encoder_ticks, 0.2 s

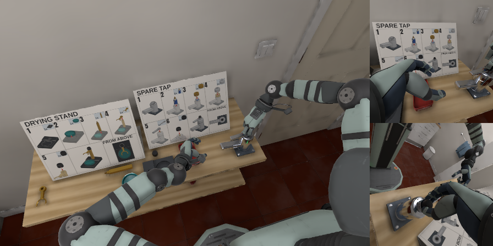R joints 124 16 5 83 -34 -58 -98, 490 -161 148, 1 1 -100, -45 89 1, 17, tips 12 24 104, 20 52 105, 5 56 105, -9 36 47. L joints 88 60 76 132 19 33 -20, 464 69 164, 10 -75 -65, -99 -13 0, 50, tips 12 -8 105, 20 -71 105, 5 -71 105, -8 -34 55. Torso joints 777. Base. Camera 109 218 909, 55 -13 -83, -28 -96 -3
3462,2228,2108,2993,1661,1393,929,17,12,24,104,20,52,105,5,56,105,-9,36,47,3049,2735,2909,3545,2262,2427,1821,50,12,-8,105,20,-71,105,5,-71,105,-8,-34,55,777,0,0,2048

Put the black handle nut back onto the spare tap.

3534,2271,2095,3139,1737,1616,1068,2,13,36,101,19,49,104,5,46,102,-9,36,47,3049,2734,2909,3543,2262,2427,1821,51,12,-9,105,20,-70,105,5,-71,105,-8,-34,55,777,0,0,2048
